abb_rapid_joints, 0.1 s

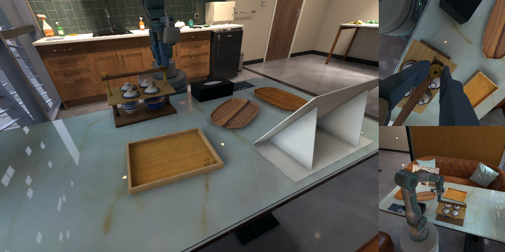R joints 38 -8 131 4 52 54, 308 -197 973, 10 -1 -99, 99 -8 10, 26. Torso joints 56. Base. Camera 988 -703 1187, -60 57 -56, 71 71 -3
MoveAbsJ [37.8,-8.2,130.9,4.0,52.4,54.4], vmax, fine, tool0;
g_MoveTo 26.1;
Set_torso [56.0];
Set_base [0.0,0.0,0.0];

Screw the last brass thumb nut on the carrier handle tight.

MoveAbsJ [37.0,-8.4,131.2,0.7,51.4,84.6], vmax, fine, tool0;
g_MoveTo 0.0;
Set_base [-0.1,0.0,0.0];
